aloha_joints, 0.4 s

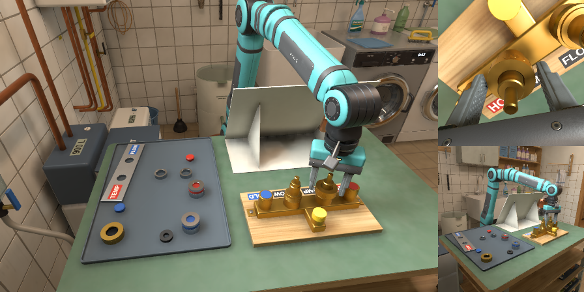R joints -8 9 93 0 77 -146, 743 102 916, 0 1 -100, -43 -90 -1, 59. Base. Camera 1201 -222 1392, -81 10 -58, 12 99 0
[-0.146, 0.162, 1.631, 0.005, 1.341, -2.553, 0.54, 0.000, 0.000, 0.000]

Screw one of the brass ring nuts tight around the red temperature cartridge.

[-0.149, 0.166, 1.625, -0.001, 1.350, -2.915, 0.54, 0.000, 0.000, 0.000]
